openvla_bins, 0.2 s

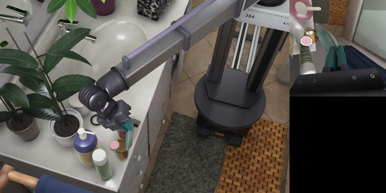R -57 93 1134, 51 49 70, 86 -30 -41, 6. Base. Camera 1257, -2 -54 -84

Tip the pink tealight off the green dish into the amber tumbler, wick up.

116 132 132 127 114 132 0 128 128 128
